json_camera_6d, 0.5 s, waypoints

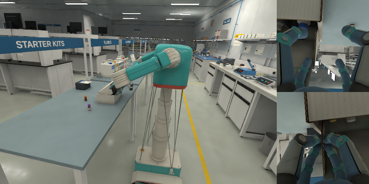R -197 -80 1356, -80 50 33, -55 -40 -73, 3, tips 0 -9 122, 7 0 122, 0 8 122, -8 0 123. L -195 -21 1123, -72 59 35, 40 78 -49, 76, tips 0 49 122, 42 0 124, 0 -41 124, -45 0 123. Base. Camera 538, 4 -93 -36
{"right": {"position": [-0.197, -0.080, 1.356], "rotation": [0.232, 0.768, -0.597, -0.549, -0.404, -0.732], "gripper": 0.003, "thumb": [0.000, -0.009, 0.122], "index": [0.007, 0.000, 0.122], "middle": [0.000, 0.008, 0.122], "ring": [-0.008, 0.000, 0.123]}, "left": {"position": [-0.195, -0.021, 1.123], "rotation": [0.563, 0.215, 0.798, 0.397, 0.776, -0.489], "gripper": 0.076, "thumb": [0.000, 0.049, 0.122], "index": [0.042, 0.000, 0.124], "middle": [0.000, -0.041, 0.124], "ring": [-0.045, 0.000, 0.123]}, "base": [0.000, 0.000, 0.000]}

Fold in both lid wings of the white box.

{"right": {"position": [-0.197, -0.078, 1.357], "rotation": [0.233, 0.768, -0.597, -0.549, -0.403, -0.732], "gripper": 0.000, "thumb": [-0.001, 0.001, 0.116], "index": [-0.011, 0.001, 0.110], "middle": [-0.005, -0.003, 0.116], "ring": [0.007, 0.001, 0.113]}, "left": {"position": [-0.199, -0.038, 1.058], "rotation": [0.744, 0.079, 0.663, 0.516, 0.563, -0.646], "gripper": 0.126, "thumb": [0.000, 0.073, 0.123], "index": [0.073, 0.000, 0.123], "middle": [0.000, -0.087, 0.117], "ring": [-0.072, 0.000, 0.123]}, "base": [0.000, 0.000, 0.000]}
